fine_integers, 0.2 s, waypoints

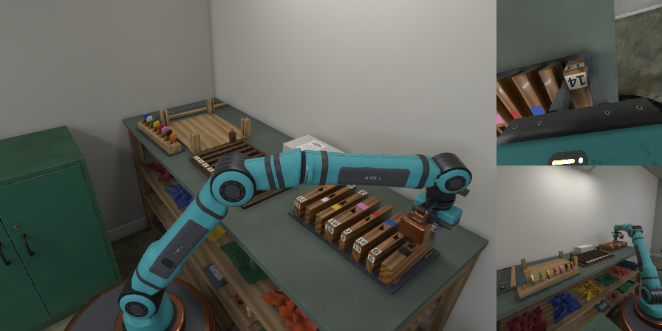R 812 -515 942, 11 1 -99, 6 -100 0, 34. Base. Camera -12 -847 1610, 45 73 -51, 85 -53 -1
81209,-51467,94185,-31330,-997,-1729,3396,0,0,0

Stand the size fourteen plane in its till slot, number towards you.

81030,-51431,94776,-31339,-994,-1976,2385,-22,21,-3
